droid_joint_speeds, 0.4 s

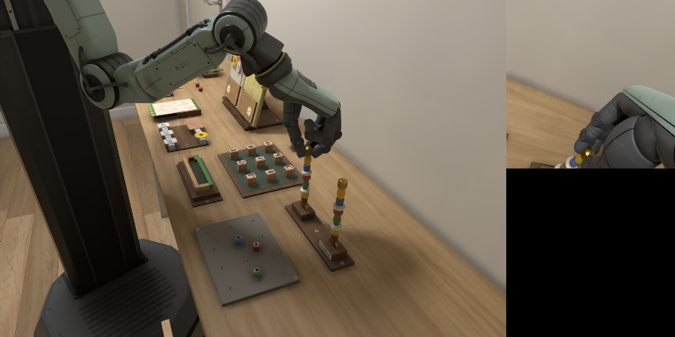R joints -21 15 105 18 -87 -25, 571 271 173, 0 0 -100, 63 77 0, 2, tips 13 45 148, 33 61 150, 13 72 150, -14 50 75. Torso joints 728. Camera 979 -216 528, -64 55 -54, 65 76 0

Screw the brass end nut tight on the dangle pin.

[0.00, 0.00, 0.00, 0.00, 0.00, 0.00, 1.00, 0.010, 0.002, -0.002, -0.008, 0.008, -0.002, -0.007, -0.007, 0.000, 0.000, 0.000, 0.000, 0.000]
